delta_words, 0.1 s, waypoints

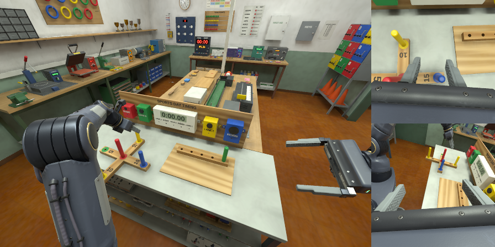R 291 303 236, -88 35 30, 20 -30 93, 110. L -277 466 590, 29 81 51, 88 -1 -48, 48. Base. Camera 733, 0 59 81, 100 0 0

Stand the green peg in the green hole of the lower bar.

R right 0 tipaway 0 L right 153 down 8 away 14 tipaway 1 cw 10 B500500500
